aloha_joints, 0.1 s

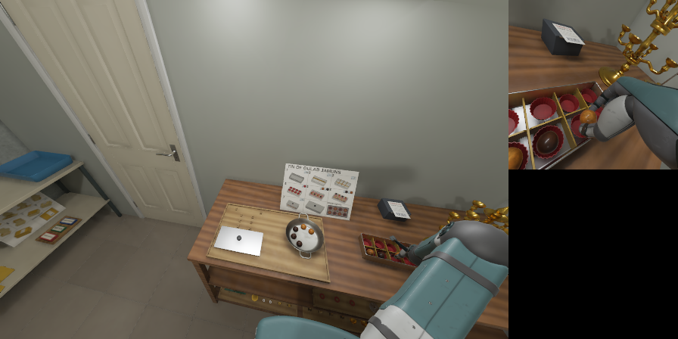R joints 43 58 95 -12 20, 540 -413 62, 19 10 -98, 52 -85 2, 14, tips 15 26 124, 15 68 125, 6 43 70. Torso joints 747. Base. Camera 24 190 890, 76 16 -63, 21 -98 0
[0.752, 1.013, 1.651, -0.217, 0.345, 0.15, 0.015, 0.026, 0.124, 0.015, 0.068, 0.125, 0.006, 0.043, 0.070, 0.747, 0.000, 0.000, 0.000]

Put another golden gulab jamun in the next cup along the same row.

[0.752, 1.058, 1.628, -0.241, 0.344, 0.00, 0.015, 0.030, 0.124, 0.015, 0.064, 0.125, 0.006, 0.043, 0.071, 0.747, 0.000, 0.000, 0.000]
